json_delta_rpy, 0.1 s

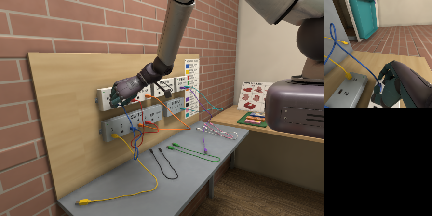R 663 119 1117, 75 0 -67, 0 100 0, 7, tips 17 31 107, 18 63 108, 7 43 74, -10 40 66, -22 39 60. Base. Camera 80 568 1278, 61 -76 -24, -79 -62 -4

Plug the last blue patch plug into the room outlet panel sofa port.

{"arm": {"grip": 0.05, "index": {"index_x": 0.0, "index_y": -1.1, "index_z": 0.0}}}
